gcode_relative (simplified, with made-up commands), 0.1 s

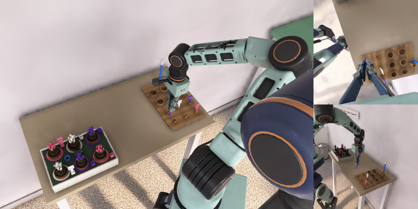R 199 -364 146, 0 -1 -100, 73 -68 1, 3. Base. Camera 117 355 1018, 13 -63 -77, -96 -28 7

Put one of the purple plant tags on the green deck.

G91 G1 X12.9 Y16.1 Z10.4 A0.0 B0.0 C0.0 S0.0
